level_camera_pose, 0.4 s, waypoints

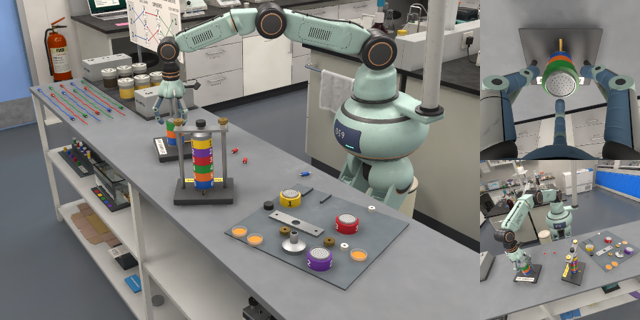R -246 659 1690, -1 100 0, -25 0 -97, 71, tips 0 -43 146, 38 21 146, -38 22 146. Base. Camera 783, -1 44 90, 100 2 0
R438665672499600500475500403071t500500500i500500500m500500500 B500500500

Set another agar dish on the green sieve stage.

R442648666499600500478500402071t500501500m499500501
